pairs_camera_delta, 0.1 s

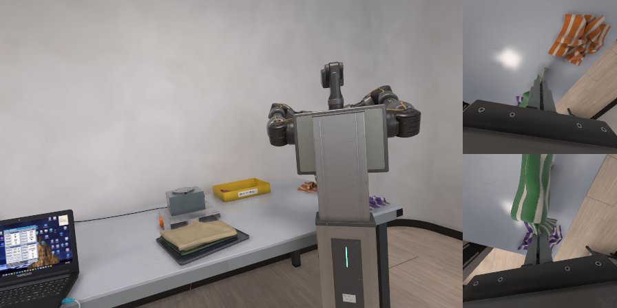R 659 54 1609, 11 99 12, 62 -16 77, 2. L 537 49 1765, 11 99 12, 76 -16 63, 3. Base. Camera 545, -11 -99 -12

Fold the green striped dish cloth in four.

R: position x=+5 y=-19 z=-11 rotation rx=-0.6 ry=-4.4 rz=-0.3 grip=-2 | L: position x=-13 y=-16 z=-24 rotation rx=-1.0 ry=-6.9 rz=-0.3 grip=+3 | base forward=+0 left=+0 turn_left=+0.0
